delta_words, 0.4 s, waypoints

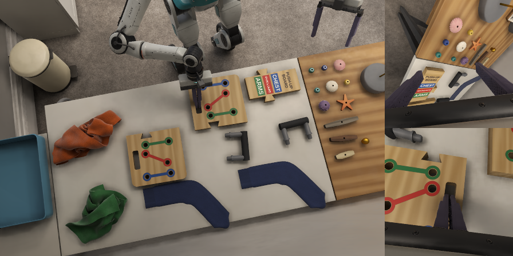R 19 1265 324, 8 87 -48, -99 0 -16, 3. L 551 1120 561, -1 76 -64, 76 -42 -51, 128. Base. Camera 1282, 0 99 17, 100 0 0

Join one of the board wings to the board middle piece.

R up 11 tipaway 0 open 27 L left 2 down 1 near 2 cw 3 tipright 2 close 6 B500500500
